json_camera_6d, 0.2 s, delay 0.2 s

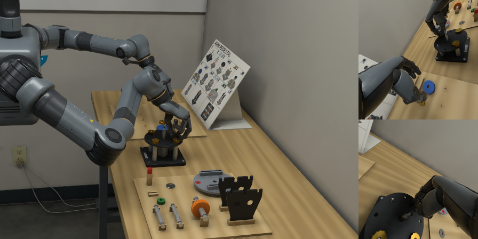R -8 50 1834, -5 91 41, 100 8 -5, 6, tips 18 34 122, 24 48 123, 6 63 127, -14 43 56. L -85 -76 2041, -6 92 39, -89 -22 39, 50, tips 17 -14 123, 27 -80 125, 6 -80 125, -13 -40 66. Base. Camera 1723, 6 -92 -39
{"right": {"position": [-0.008, 0.050, 1.834], "rotation": [0.076, -0.401, 0.913, 0.996, 0.079, -0.048], "gripper": 0.006, "thumb": [0.018, 0.034, 0.122], "index": [0.024, 0.048, 0.123], "middle": [0.006, 0.063, 0.127], "ring": [-0.014, 0.043, 0.056]}, "left": {"position": [-0.085, -0.076, 2.041], "rotation": [-0.443, 0.325, -0.836, -0.895, -0.223, 0.387], "gripper": 0.050, "thumb": [0.017, -0.014, 0.123], "index": [0.027, -0.080, 0.125], "middle": [0.006, -0.080, 0.125], "ring": [-0.013, -0.040, 0.066]}, "base": [0.000, 0.000, 0.000]}

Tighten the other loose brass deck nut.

{"right": {"position": [-0.008, 0.048, 1.833], "rotation": [0.076, -0.400, 0.913, 0.996, 0.080, -0.048], "gripper": 0.031, "thumb": [0.017, 0.023, 0.124], "index": [0.026, 0.069, 0.125], "middle": [0.006, 0.071, 0.125], "ring": [-0.014, 0.043, 0.063]}, "left": {"position": [-0.085, -0.076, 2.041], "rotation": [-0.442, 0.325, -0.836, -0.895, -0.223, 0.387], "gripper": 0.050, "thumb": [0.017, -0.014, 0.123], "index": [0.027, -0.080, 0.125], "middle": [0.006, -0.080, 0.125], "ring": [-0.013, -0.040, 0.066]}, "base": [0.000, 0.000, 0.000]}
